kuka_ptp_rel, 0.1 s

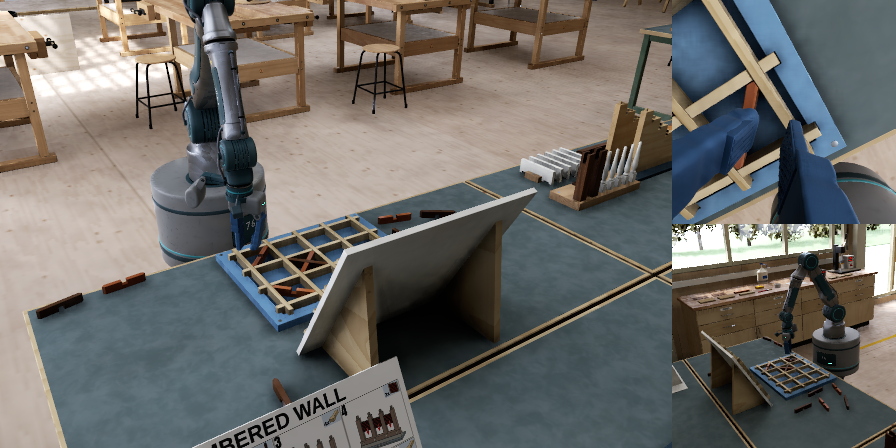R joints 34 22 137 -3 23 -140, 320 -198 63, -4 0 -100, -94 -33 4, 24. Torso joints 170. Base. Camera 1267 -1145 825, -50 72 -47, 82 57 0

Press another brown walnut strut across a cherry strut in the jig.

PTP_REL {A1 4.09, A2 0.14, A3 -0.40, A4 -0.68, A5 -0.11, A6 -1.44}
